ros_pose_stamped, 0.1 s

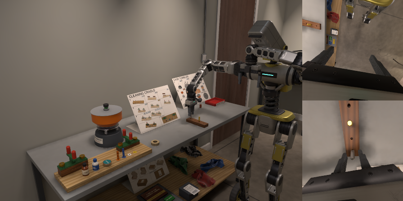R 272 -488 69, 0 0 -100, 99 15 0, 35. L 276 -37 391, 0 0 -100, 0 100 0, 110. Base. Camera 1686 643 773, -63 -71 -31, -74 67 -3
right_pose: {position: {x: 0.2716, y: -0.4877, z: 0.0687}, orientation: {x: -0.653, y: -0.757, z: 0.002, w: 0.001}}
right_gripper: {position: 0.0345}
left_pose: {position: {x: 0.2763, y: -0.0374, z: 0.3913}, orientation: {x: 0.001, y: -1.000, z: 0.001, w: 0.000}}
left_gripper: {position: 0.1100}
base: {forward: 0.0000, left: 0.0000, turn_left: 0.000}

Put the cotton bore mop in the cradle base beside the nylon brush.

right_pose: {position: {x: 0.2720, y: -0.4880, z: 0.0675}, orientation: {x: -0.654, y: -0.756, z: 0.001, w: 0.001}}
base: {forward: 0.0001, left: 0.0000, turn_left: 0.000}
